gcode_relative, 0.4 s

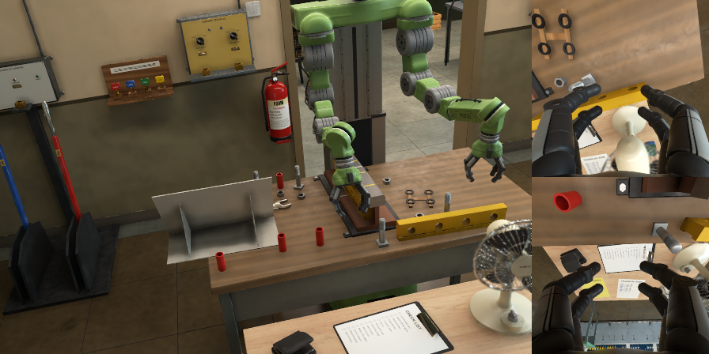R 601 -243 174, 34 0 -94, 0 100 0, 54, tips 18 -35 147, 18 35 147, -18 35 147, -18 -35 147. L 552 248 180, -11 1 -99, 37 93 -3, 55, tips 18 36 147, 18 -35 147, -18 -35 147, -18 35 147. Base. Camera 1937 -650 1099, -87 9 -48, 16 98 -12

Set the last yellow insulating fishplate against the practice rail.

T1 G91 G1 X0.1 Y-0.3 Z-0.1 A0.0 B0.0 C0.0 S54.2
T2 G91 G1 X14.8 Y-52.1 Z-18.4 A-6.0 B3.2 C-33.4 S55.4
